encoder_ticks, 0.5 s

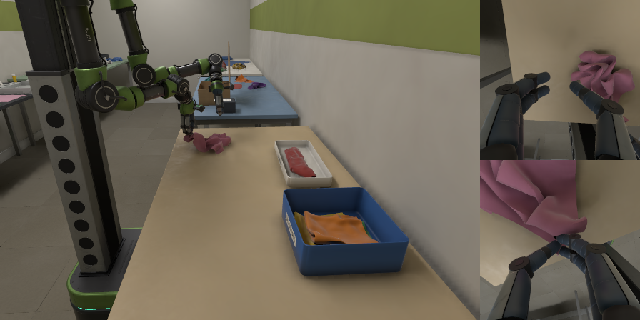R joints -51 -5 99 14 -56 158, 332 116 79, 1 0 -100, -36 -93 0, 0, tips 0 -8 145, 12 4 147, -12 4 146. L joints 18 1 101 41 -107 81, 470 273 131, 8 0 -100, 0 -100 0, 30, tips 0 24 146, 12 -23 147, -12 -23 147. Torso joints 732. Base. Camera 497 -1219 524, 4 91 -40, 100 -5 0
1473,1993,3171,2202,1414,3841,0,0,-8,145,12,4,147,-12,4,146,2256,2062,3194,2519,831,2969,30,0,24,146,12,-23,147,-12,-23,147,732,0,0,2048

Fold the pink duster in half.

1505,1951,3291,2211,1337,3769,0,0,21,128,12,-19,133,-12,-17,134,2256,2062,3194,2519,831,2969,30,0,24,146,12,-23,147,-12,-24,147,732,0,0,2048
